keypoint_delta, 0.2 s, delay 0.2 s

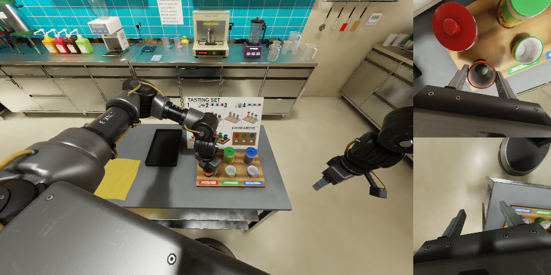R 440 511 224, 0 100 0, -94 0 -33, 76. L 12 629 352, 7 99 8, 79 -1 -62, 59. Base. Head 20 49. Camera 703, 0 75 66, 100 0 0

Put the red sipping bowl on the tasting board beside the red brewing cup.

R500500500 L500504501497500502504500497
